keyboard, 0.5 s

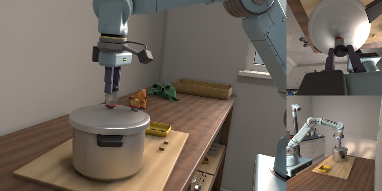R -71 117 603, -2 100 0, 32 0 95, 30. Camera 335, 2 21 98, 100 -8 0

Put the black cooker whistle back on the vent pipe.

> r5 z14
